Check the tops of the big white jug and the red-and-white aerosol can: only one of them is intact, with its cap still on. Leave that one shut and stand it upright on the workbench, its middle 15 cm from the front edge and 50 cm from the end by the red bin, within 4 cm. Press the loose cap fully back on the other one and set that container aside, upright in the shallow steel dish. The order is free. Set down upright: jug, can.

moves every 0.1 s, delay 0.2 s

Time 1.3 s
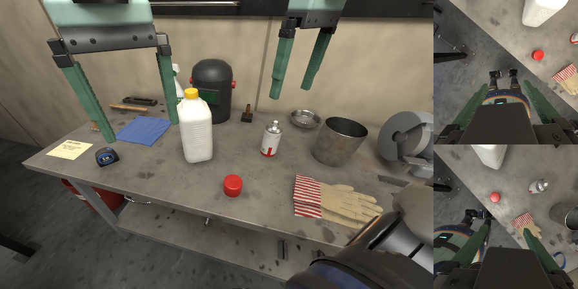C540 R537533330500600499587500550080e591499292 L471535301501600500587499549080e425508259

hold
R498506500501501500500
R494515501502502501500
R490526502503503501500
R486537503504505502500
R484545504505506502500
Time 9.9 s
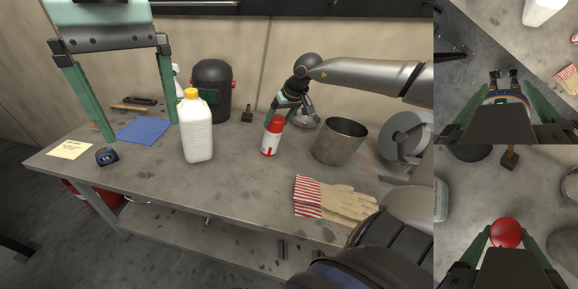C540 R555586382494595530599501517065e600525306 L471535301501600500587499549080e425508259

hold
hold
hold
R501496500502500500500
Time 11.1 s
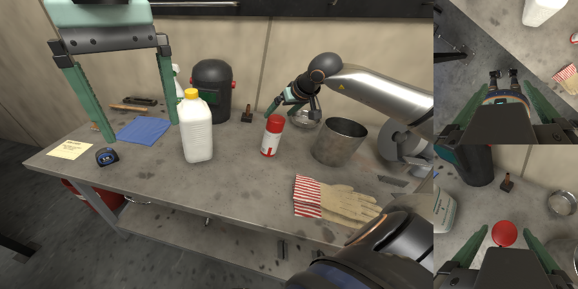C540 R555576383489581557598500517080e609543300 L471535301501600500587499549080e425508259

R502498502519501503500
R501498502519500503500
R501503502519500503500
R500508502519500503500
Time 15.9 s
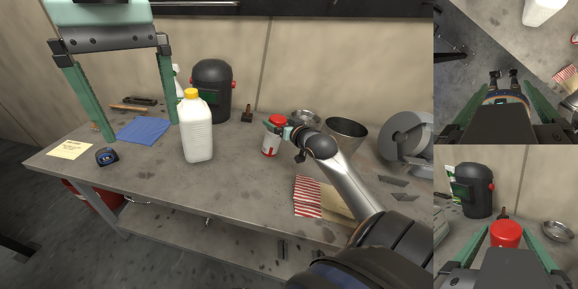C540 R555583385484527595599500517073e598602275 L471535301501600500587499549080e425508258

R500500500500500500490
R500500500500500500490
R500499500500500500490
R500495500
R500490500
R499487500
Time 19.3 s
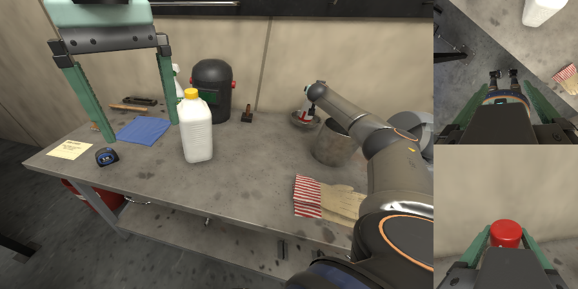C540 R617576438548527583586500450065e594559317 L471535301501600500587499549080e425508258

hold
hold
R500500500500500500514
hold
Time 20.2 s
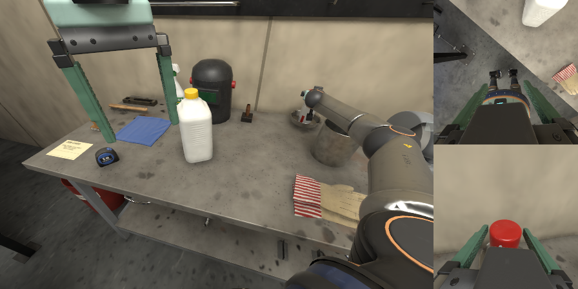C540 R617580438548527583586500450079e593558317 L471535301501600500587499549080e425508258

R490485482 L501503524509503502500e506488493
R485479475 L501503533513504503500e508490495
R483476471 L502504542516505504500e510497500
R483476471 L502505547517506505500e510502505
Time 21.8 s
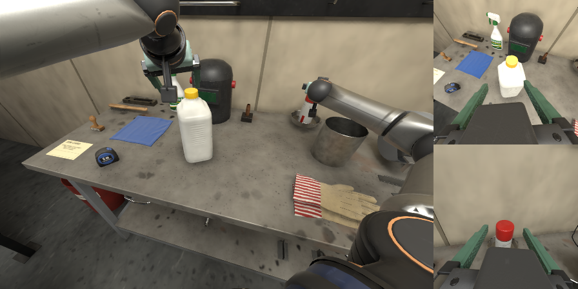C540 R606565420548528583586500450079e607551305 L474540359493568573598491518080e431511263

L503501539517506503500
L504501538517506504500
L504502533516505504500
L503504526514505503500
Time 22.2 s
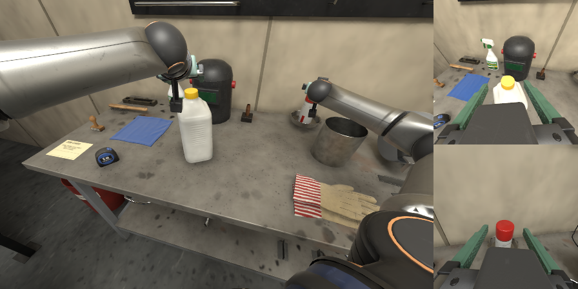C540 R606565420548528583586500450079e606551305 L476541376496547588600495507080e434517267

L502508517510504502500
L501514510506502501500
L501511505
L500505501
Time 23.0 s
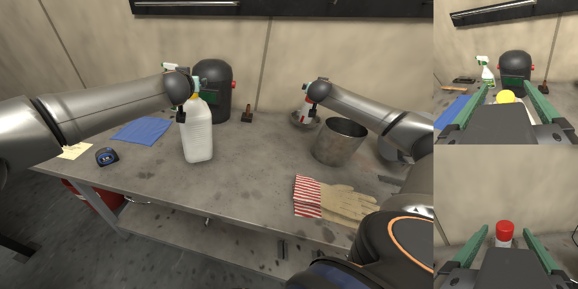C540 R606565420548528583586500450079e606551305 L477546389501526597600500499080e437527272

L500518501
L498521501500500500497
L498519501
L499514501
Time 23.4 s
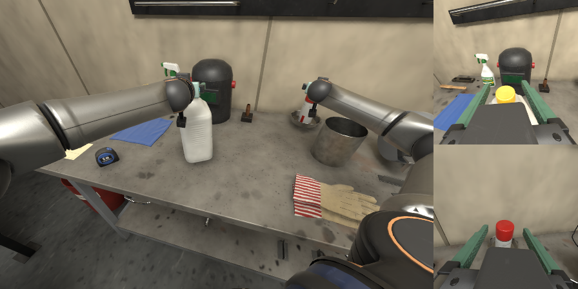C540 R606565420548528583586500450079e606551305 L477551389501526597600500499071e437529272

L500507500
hold
hold
L500500500500500500460
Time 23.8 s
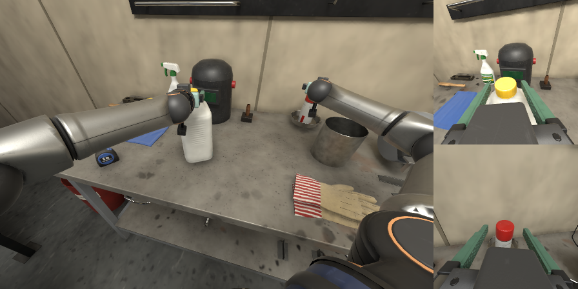C540 R606565420548528583586500450079e607551305 L476557389501526597600500499068e436533273

L500500500500500500460
L500500500500500500460
L500500500500500500460
L500500500500500500460
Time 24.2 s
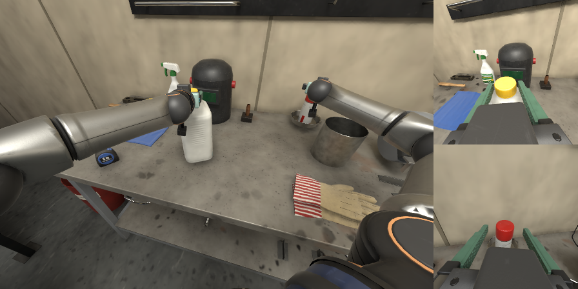C540 R606565420548528583586500450079e606551305 L476557389501526597600500499050e436533273

L500500500500500500490
L500499500500500500490
L500492500500500500490
L500483500
L500476500
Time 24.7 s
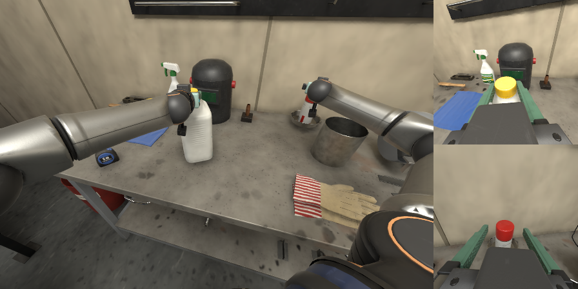C540 R606565420548528583586500450079e607551305 L476557389501526597600500499047e436533273

L500477499e503487497
L500485499
hold
hold
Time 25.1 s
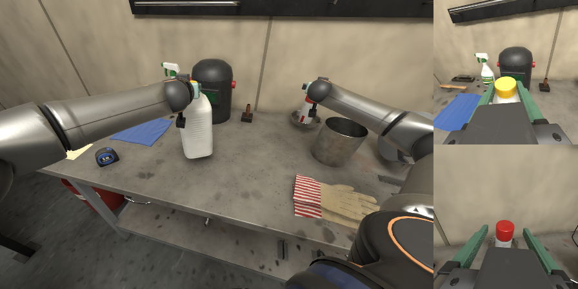C540 R606565420548528583586500450079e607551305 L477551389501527596600500499047e437529272

hold
hold
L500497499
L500496499
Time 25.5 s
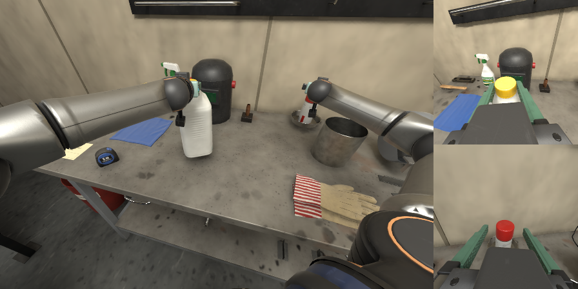C540 R606565420548528583586500450079e607551305 L477550389501526596600500499047e437528272

hold
hold
hold
L491498495
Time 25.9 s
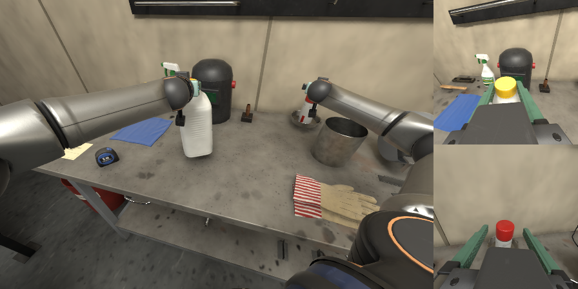C540 R606565420548528583586500450079e607551305 L477550389501526596600500499047e437528272

L481498492
L469498488
L463498485e465491487
L459498483
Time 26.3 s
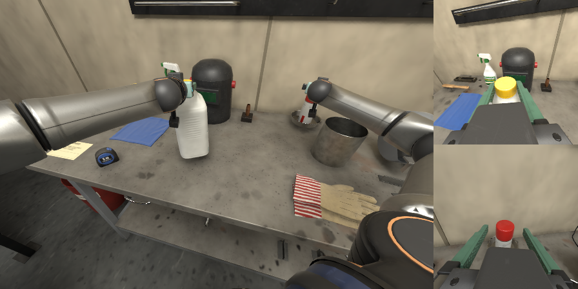C540 R606565420548528583587500450079e607551305 L471550387501526596600500499047e432527271

L458498483
L458498483
L458498483e467497479
L458497483e470496478
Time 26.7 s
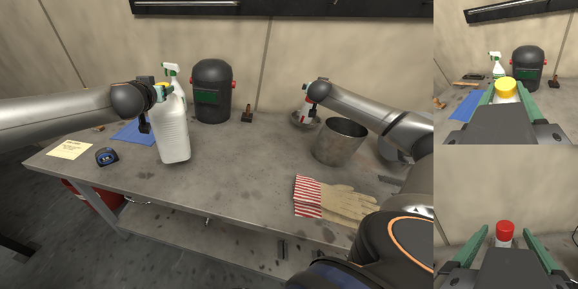C540 R606565420548528583587500450079e607551305 L453549380501526597600500499047e416525264

L459499484e473499479
L466507487
L475515490
L488518494
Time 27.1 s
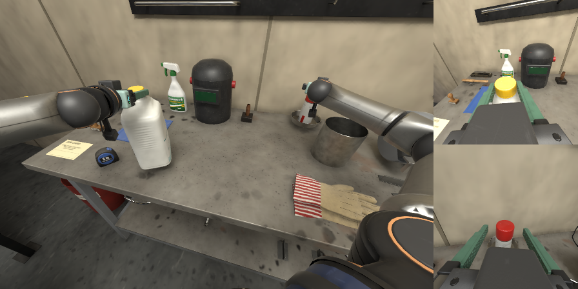C540 R606565420548528583587500450079e607551305 L435550373501526597600500499047e402524255

L497515498
L501507499
L501502499
hold
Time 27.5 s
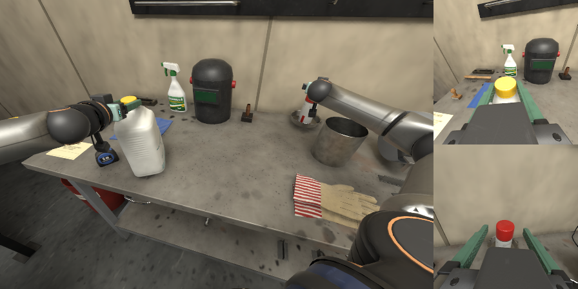C540 R606565420548528583586500450079e607551305 L430557371501525597600500499047e396530252

hold
L501503500499500500522
hold
hold
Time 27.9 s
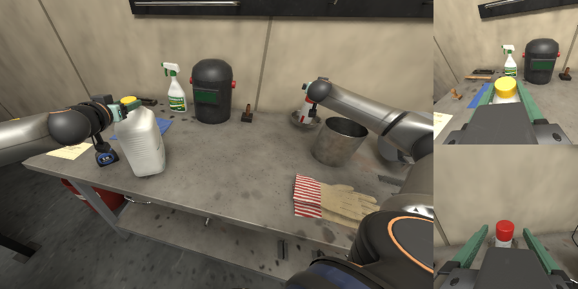C540 R606565420548528583586500450079e607551305 L430557372501525597600500499047e396530252

hold
hold
hold
L499498496
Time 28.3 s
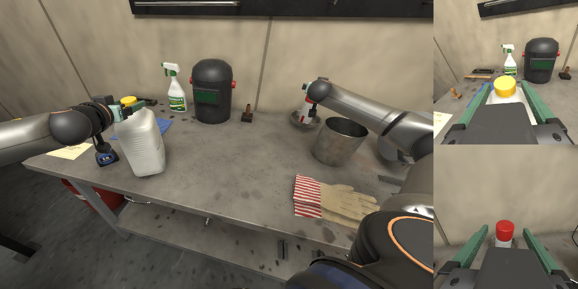C540 R606565420548528583586500450079e607551305 L430558372501526597600500499069e396530252

L499493489
L500487480500500500506
L500482472e490482479
L499478467500500500506
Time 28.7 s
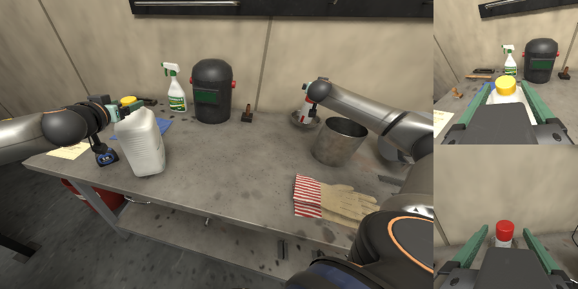C540 R606565420548528583586500450079e607551305 L430556368501526597600500499069e395529250

L500477466
L500481471
L500486479
L500492488
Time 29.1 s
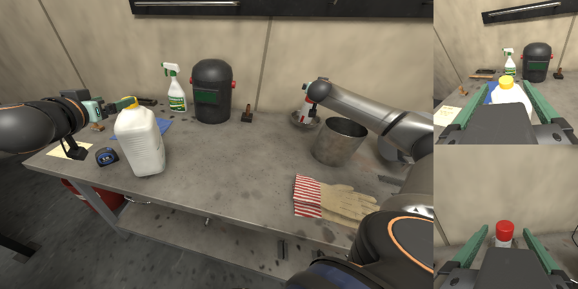C540 R606565420548528583587500450079e607551305 L430546354501525597600500499078e390522240

hold
hold
hold
hold
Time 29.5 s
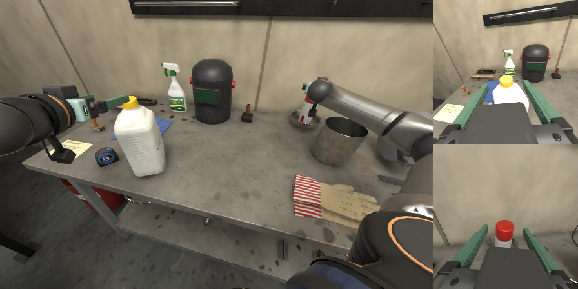C540 R606565420548528583586500450079e606551305 L430543350501525597600500499078e388519235

hold
L500501501
hold
hold
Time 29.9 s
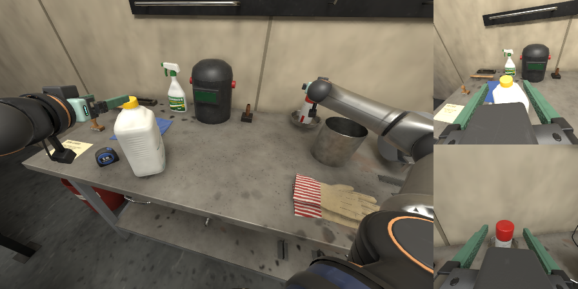C540 R606565420548528583586500450079e607551305 L430543350501525597600500499078e388519235

hold
hold
hold
hold
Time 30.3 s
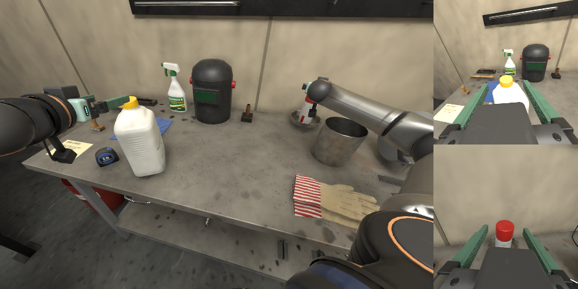C540 R606565420548528583586500450079e607551305 L430543350501525597600500499078e388520235

hold
hold
hold
hold
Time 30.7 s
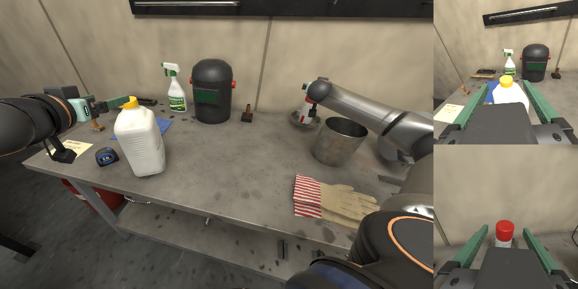C540 R606565420548528583586500450079e607551305 L430544350501525597600500499078e388520235

done
